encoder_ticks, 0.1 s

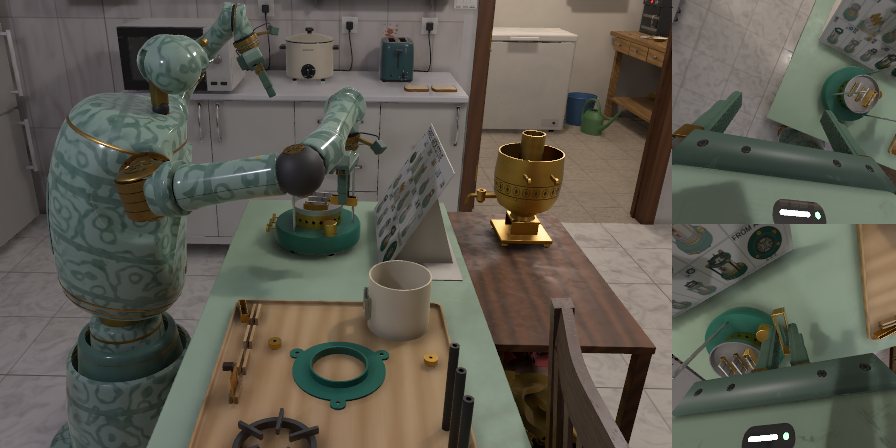R joints 119 27 -86 93 -121 123 -131, 541 -106 180, 0 -1 -100, -41 -91 1, 14. L joints 163 74 -95 121 162 -136 100, 415 342 346, 42 0 -91, -1 -100 0, 110. Torso joints 177. Base. Camera 270 -1410 705, 17 90 -41, 98 -19 1
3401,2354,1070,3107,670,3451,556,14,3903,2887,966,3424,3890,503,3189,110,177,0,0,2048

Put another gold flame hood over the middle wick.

3395,2314,1074,3095,675,3436,545,0,3902,2887,967,3425,3890,504,3189,110,177,0,0,2048
